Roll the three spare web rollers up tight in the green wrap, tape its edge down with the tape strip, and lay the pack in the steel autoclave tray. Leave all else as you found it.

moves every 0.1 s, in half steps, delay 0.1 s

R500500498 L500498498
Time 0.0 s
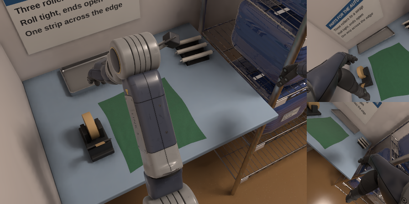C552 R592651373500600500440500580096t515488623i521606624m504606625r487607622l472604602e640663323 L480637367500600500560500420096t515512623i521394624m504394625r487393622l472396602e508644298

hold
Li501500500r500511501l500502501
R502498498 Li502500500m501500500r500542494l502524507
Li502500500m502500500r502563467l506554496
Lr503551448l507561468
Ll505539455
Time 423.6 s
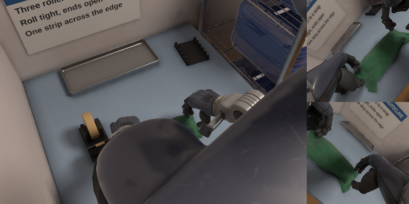C552 R528686382491599511438486577028t515525624i523568626m506568625r490541566l478539560e602660303 L484686361494600504515505401028t515475625i523432625m507432625r490460566l478461559e513663265

R501528506491496493500 L499528506
R500532502 L500530502
R502526498 L502526498
R502518498 L501520496
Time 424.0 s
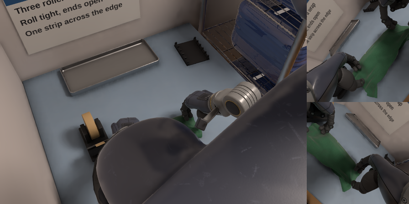C552 R528692384497600504435495576028t515525624i523568626m506568625r490541566l478539560e601662310 L483692364491600503514504401028t515475625i523432625m507432625r490460566l478461559e512663265

hold
L502506498
R500502500
hold
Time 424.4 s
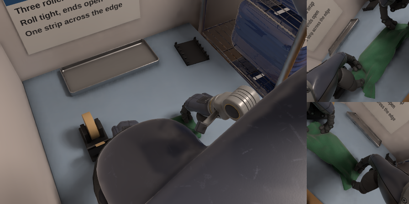C552 R528694384497600504435495576028t515525624i523568626m506568625r490541566l478539560e601662309 L483694363491600504514505401028t515475625i523432625m507432625r490460566l478461559e513662264

hold
R498502500t500505500i500495500m500495500 L500504502t500494499i501504500m500505500
R496502503 L501504504t500494500
R497502505i500494500m500495500 L501504504i500504500m500505500
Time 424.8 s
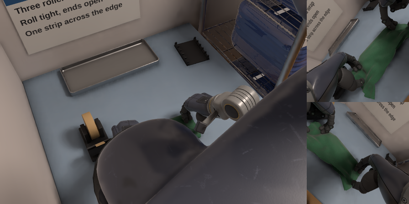C552 R528694384497600504435495576024t515527624i524566626m506566625r490541566l478539560e601662309 L483694364491600504514505401023t515472624i524434625m507434625r490460566l478461559e513662264

R497502507t500504500i500494500m500495500 L501504504t500496500i500504500m500505500
R497502505i500494500m500495500 L501502504t500495500m500505500
R497502505t500503500i500494500m500495500 L501502504i500503501m500505500
R497502505t500504500i500494500m500495500 L501502506t500496500i500503501m500505500
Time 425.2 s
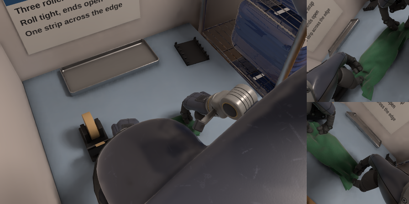C552 R527694385497600504435495576012t515532624i524558626m506560625r490541566l478539560e601663311 L482694365491600504514505401012t515466624i524439625m507440625r490460566l478461559e512663266

R496502503t500504500i500494500m500495500 L501502506t500495500i500503500m500505500
R496502503t500504500i500493499m500495500 L501504504t500495500i500504500m500505500
R497502505t500504500i500493499m500495500 L501504504t500495500i500504500m500505500
Rt500504500m500495500 Lt500495500m500505500
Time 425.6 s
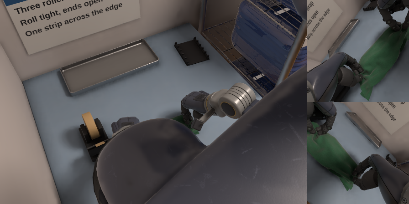C552 R526695386497600504435495576001t515536624i524551626m506554625r490541566l478539560e600663313 L482694367491600504514505401001t515462625i523445625m507446625r490460566l478461559e511663267

Rt500504500i500497499m500494500 Lt500493500i500504501m500506500
Rt500505500 Li500504500m500506499
Rt500506500 Lt500497499i500506499
Rt501508497i498497499m499495497 Lt500486496i499507498m499508497
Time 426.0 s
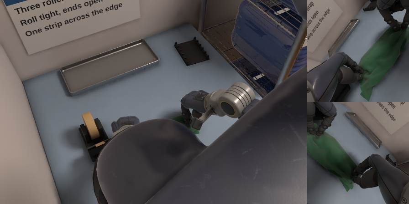C552 R526694386496600504435495576000t515538625i525549625m507550627r490541566l478539560e600664314 L482694367491600504514505401000t515463627i524450626m507449627r490460566l478461559e511663268

Rt502518493i497492497m498490494r500500498l501501498 Lt501475492i498509496m498512494r500500497l501499498
Rt503527488i495487494m498485491r500500497 Lt503466487i496513495m497515492
Rt504528488i495487494l501501497 Lt503464486i495513494m497516491r500500497l501499497
Rr500500497 Lr500500497
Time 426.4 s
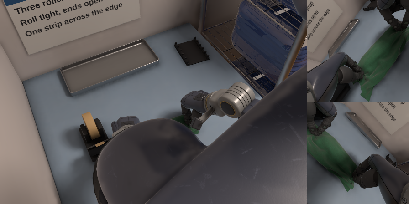C552 R526694386497600504435495576000t514539625i523548625m505548626r490541563l479540558e600664314 L482694367491600504514505401000t516460626i523455624m508450627r490460564l479460557e511663268

Rm499486492r500500497l500500498 Lt503467486r500500497l500500498
Rt503527488i494490495l500500498 Li501512495r500500497l500500498
R500500498r500500497l500500498 L500502498r500500497l500500498
R500496498l500501498 L500498498l500499498
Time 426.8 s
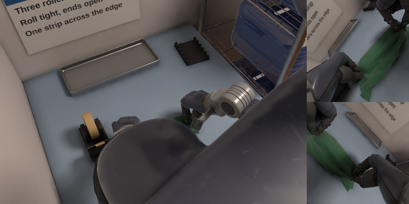C552 R526694386497600504435495576000t515540625i526547625m506548626r490541560l479540555e600664314 L482694367491600504514505401000t515459626i523453625m505451627r490460560l479460555e511663268

R500488498r500501497l500501498 L500490498i495510495r500499497l500499498
R500484498l500501498 L500484500i495508496l500499498
R500482498r500501498l500501498 L502482500l500499498
R500482498 L502482500i495508496r499499499
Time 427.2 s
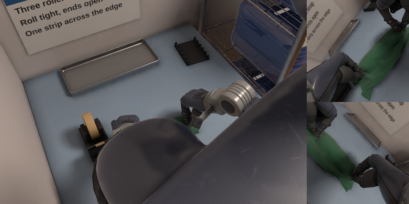C552 R526692386497600504435495576000t515540625i526547625m507548626r490541557l478541552e600664314 L482692367491600503514505401000t515458626i525454624m506451627r490459557l478459552e510664268

R500484498r499501499l500501499 L502484498i495510495
R502490498 L502490498r500498499
Li496512495
Rr500501499
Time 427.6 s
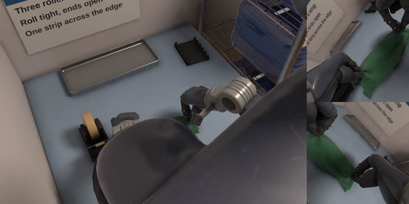C552 R526689386497600504435495576000t515540625i526547625m507548626r490542556l478542551e600664316 L482690367491600503514505401000t515458626i522452625m506450627r490457556l478458551e510664269

hold
Li495510496
Ri493489495
hold
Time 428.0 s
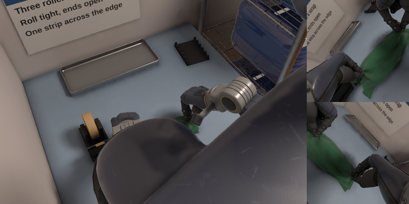C552 R526690386497600504435495576000t515540625i526547625m507548626r490543556l478542551e600664316 L482690367491600503514505401000t515458626i525455624m506450627r490457556l478458551e510664269

Ri495487494
Ri500484493
hold
hold
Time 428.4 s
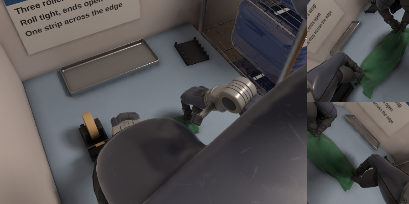C552 R526690386497600504435495576000t515539625i522550626m507548626r490543556l478542551e600664316 L482690367491600503514505401000t515458626i525455624m506450627r490457556l478458551e510664269

hold
hold
hold
hold
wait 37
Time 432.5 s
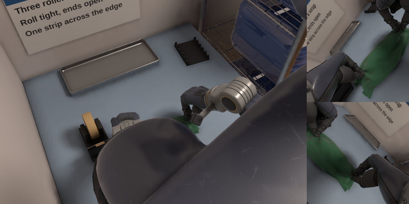C552 R526690386497600504435495576000t515540625i522550626m507548626r490543556l478542551e600664316 L482690367491600503514505401000t515458626i525455624m506450627r490457556l478458551e510664269

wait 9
R500494500498498498500 L500492500498502500500
R498488502495496495500 L500486502494504501500
R498486502495496495500 L500486502492504499500
R498486502493496495500 L500488502492504499500
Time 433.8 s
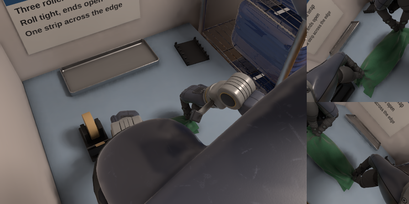C552 R526688387499600501434499575000t515540625i522550626m507548626r490543556l478542551e600665322 L482688367491600500512501401000t515458626i525455624m506450627r490457556l478458551e508665272

R498486500493496495500 L500486502494504499500
R498486500495496495500 L502486502494504499500
hold
L502496500
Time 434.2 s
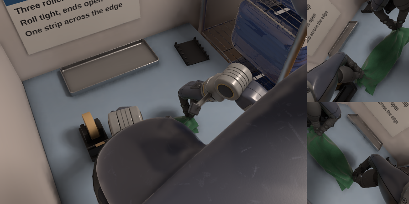C552 R525685387503600497432504573000t515540625i522550626m507548626r490543556l478542551e600666329 L482685368492600496509497400000t515458626i525455624m506450627r490457556l478458551e506666276

hold
hold
R504508497503502504500 L501508496502498500500
R505516495505504505500 L501518494506496501500
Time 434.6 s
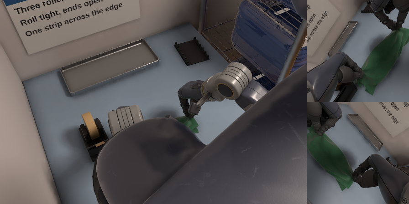C552 R525686387502600498432503573000t515540625i522550626m507548626r490543556l478542551e600666327 L482686368492600496510497401000t515458626i525455624m506450627r490457556l478458551e506665276

R505518493505504505500 L501520492508496501500
R505518493507504505500 L501520492508496501500
R505520493507504505500 L501520494508496501500
R505520495505504505500i497485494m498487492 L501518494506496501500m499515491
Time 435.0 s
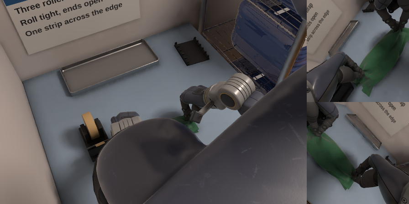C552 R526690386498600502434498575000t515540625i522550626m507548626r490543556l478542551e600665319 L482690367491600501512502401000t515458626i525455624m506450627r490457556l478458551e509664271

R504512497t502518492i499492497m499494495r500499502l500499501 L501510496504498501500t502479492i497503499m500508494r500501502l500501501
R502502498502502500500t501502498i502505500m500508499r500498506l501498505 Lt500500498i499492501m501494498r500501504l500501503
Rt500491499i502514501m500515500r500499506 L502500498t500511499i500483501m500487498r500503507l501503506
Rt500489500i501516501m500517500r500499508l500499503 Lt499516499i499484501m500486499r500502508l501502507
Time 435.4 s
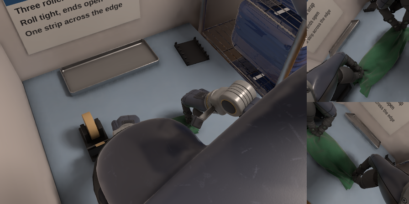C552 R526692386497600504436495576000t515539624i523551626m506551625r490541560l478540554e601664314 L482692366491600503514505401000t516457625i525450625m507446625r490458559l478460553e511663268

Rt499488500i500514499m500512500r500499505l500500502 Lt500515499i500487500m500488500
Rt500495501i500507499m500505500 Lt500507499i499494500m500495500r500500502
Rt500499500i500502499l500500502 Lt500502500m500499500r500500501
Lm500501500
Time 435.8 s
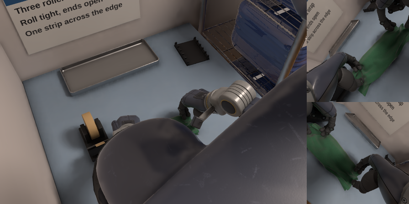C552 R526692386497600504436495576023t515528624i523566626m506566625r490540566l478540557e601664314 L483692366491600504514505401023t515472624i524435625m507433625r490460565l479461559e511663267

R502500500l500500502
hold
hold
Rl501499501
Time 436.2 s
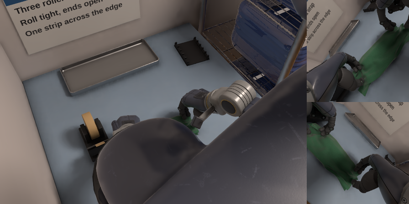C552 R526692386497600504436495576022t515528624i523566625m506566625r490540566l478540559e601664314 L483692366491600503514505401023t515472624i524435625m507434625r490460566l479461559e511663267

hold
R502496498t500499500 L502496498i500499500m500499500
R501480494 L503480495
R502466489t500504500i500497500m500496500 L505466495
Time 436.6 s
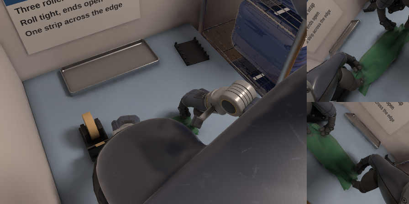C552 R527691386497600504436495576023t515528624i523566625m506566625r490540566l479539560e601664314 L483692366491600503514505401023t515472624i524435625m507434625r490460566l479461559e511663267

R505466483503500504500i500496500m500495500 L511462492502500498500
R508472476507500507500i500496500m500495500 L514464487501500494500
R514480463512500510500t500504500i500496500m500496500 L519470481500500490500
R517490455514500512500i500496500m500497500e517454398 L521476480502500487500
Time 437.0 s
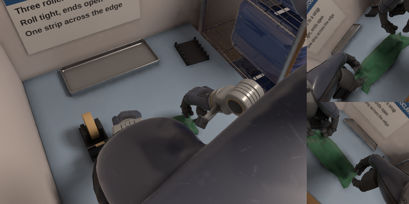C552 R527685382493599508436490576014t515532624i523562625m506561625r490540566l479539560e601663310 L485684364494600504514505401024t515472624i524434625m507433625r490460566l479461559e510664268

R513496469509500507500t500505499m500497499l500500499e513464431 L514486487500500490500
R507498491504500501500t500502500m500499500l501500500e504486477
Rt500506498i500497499m500496499l500500499 L500500502500500500500
Rt500499500i501500500m500501500l500500501
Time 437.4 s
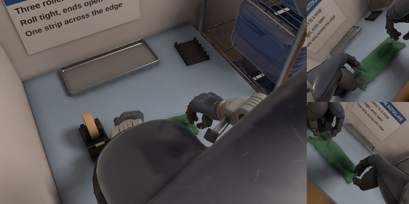C552 R529684377489598513437483575006t515537624i524558625m506557625r490540566l479539559e604656296 L488681362499600505514505401024t515472624i524434625m507433625r490460566l479461559e511663267

Ri500501500m500501500
R501500496500500502500t500492502i500506501m500507501
R501506496510502509500t500486501i500513500m500514500
R501512496521506515500i500512500m500512500
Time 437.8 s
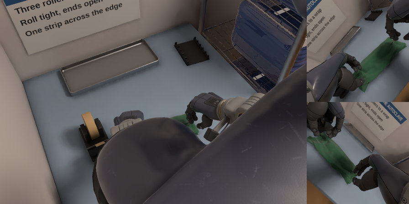C552 R529684377486598516438479575018t515530625i524563625m506564625r490540566l479539560e605654293 L488681362499600505514505401024t515472624i524434625m507433625r490460566l479461559e511663267

R501514492525508518500
R503512491525506518500
R501514494521504517500
R499518496516504513500
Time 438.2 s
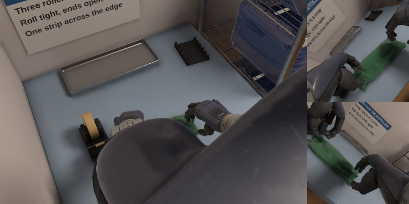C552 R529687376476592532444460573033t515523624i524571625m506571625r490540566l479539560e607647284 L488681362499600505514505401024t515472624i524434625m507433625r490460566l479461559e511663267

R500520500510504509500
R498520502
R497512505
R495502509
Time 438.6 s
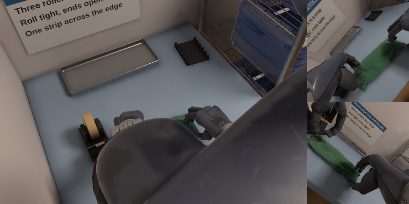C552 R528691377472588538448453572034t515523624i524571625m506571625r490540566l479539560e604644280 L488681362499600505514505401024t515472624i524434625m507433625r490460566l479461559e511663267

R494498511
R494500511
R496500511
R495498509
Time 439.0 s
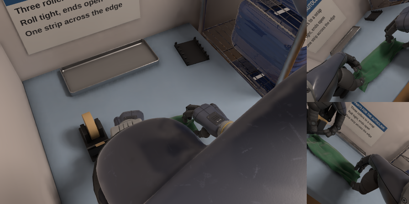C552 R527691379472588538448453572034t515523624i524571625m506571625r490540566l479539560e604646282 L488681362499600505514505401024t515472624i524434625m507433625r490460566l479461559e511663267

R497498505
hold
hold
hold
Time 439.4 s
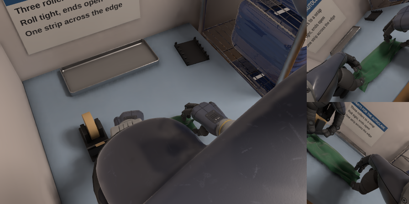C552 R526691380472588538448453572034t515523624i524571625m506571625r490540566l479539560e603647283 L488681362499600505514505401024t515472624i524434625m507433625r490460566l479461559e511663267

R502500500
hold
R502502502
R501502506
R501506504
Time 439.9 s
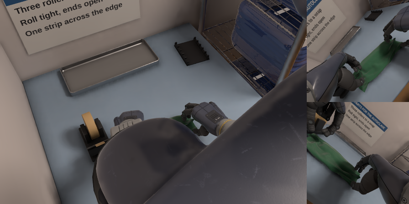C552 R527691381472588538448453572034t515523624i524571625m506571625r490540566l479539560e603647284 L488681362499600505514505401024t515472624i524434625m507433625r490460566l479461559e511663267

R502508500
R507506493
R509504484
R511502482t499497500
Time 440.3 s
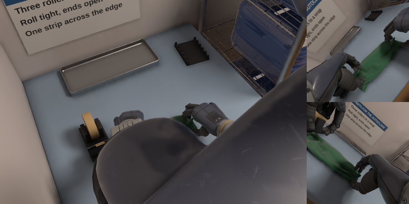C552 R527692380472588538448453572031t516525624i524571625m506571625r490540566l479539560e604647284 L488681362499600505514505401024t515472624i524434625m507433625r490460566l479461559e511663267

R511502482
R511502482t499496501
R511500484t500495501
hold
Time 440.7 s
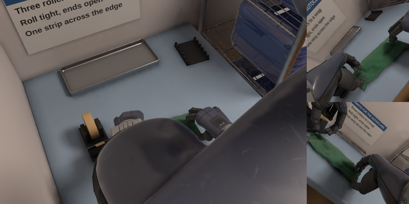C552 R529692377472588538448453572031t515525624i524571625m506571625r490540566l479539560e605644280 L488681362499600505514505401024t515472624i524434625m507433625r490460566l479461559e511663267

Rt500495501
hold
Rt500495501
R502504498
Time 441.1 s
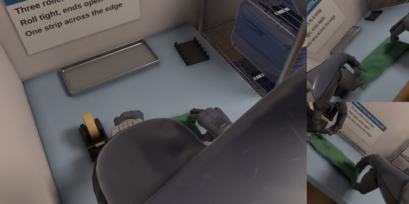C552 R530692376472588538448453571033t515524624i524571625m506571625r490540566l479539560e605643279 L488681362499600505514505401024t515472624i524434625m507433625r490460566l479461559e511663267

R505504493t499494500
R510504486
R511504484
R510502486t500494501
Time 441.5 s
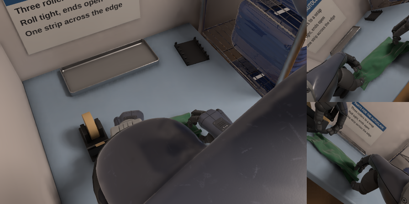C552 R531692374472588538448453572033t515523624i524571625m506571625r490540566l479539560e606641278 L488681362499600505514505401024t515472624i524434625m507433625r490460566l479461559e511663267

Rt500494501
hold
R502504498t500494501
hold
hold
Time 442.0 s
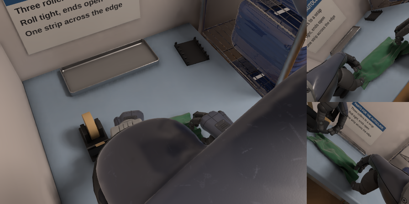C552 R532692373472588538448453571033t515523624i524571625m506571625r490540566l479539560e606639277 L488681362499600505514505401024t515472624i524434625m507433625r490460566l479461559e511663267

R505504495
R511504492t500493501
R514504489
R514504489
R512504490
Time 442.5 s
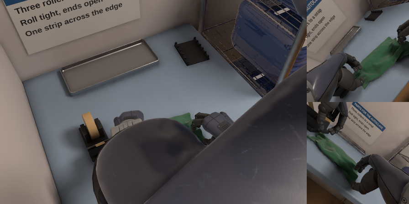C552 R534692372472588538448453571033t515523624i524571625m506571625r490540566l479539560e608638276 L488681362499600505514505401024t515472624i524434625m507433625r490460566l479461559e511663267

R512504490t499493501
hold
hold
hold
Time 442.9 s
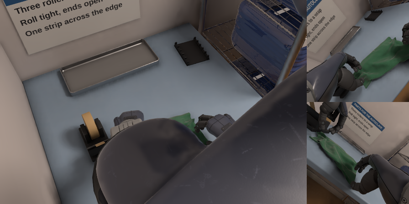C552 R536692370472588538448453571034t515522625i524571625m506571625r490540566l479539560e609636274 L488681362499600505514505401024t515472624i524434625m507433625r490460566l479461559e511663267

R500494500
R498486498t499497500
R485482496500496500500t500508499i500498500m500497500l500500499
R473482495500494500500t501519496i499494499m500494498r500500497l500500497
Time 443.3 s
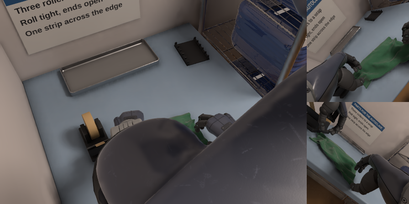C552 R535690370472589537448454571038t515518625i524571625m506571625r490540566l479539560e610636274 L488681362499600505514505401024t515472624i524434625m507433625r490460566l479461559e511663267

R462482492502492500500t501505499i500499500m500499500r500500501l501500500
R456484489500490500500t500497500r500500501
R451486488500490500500i500502501l500500501
R456488489500490502500
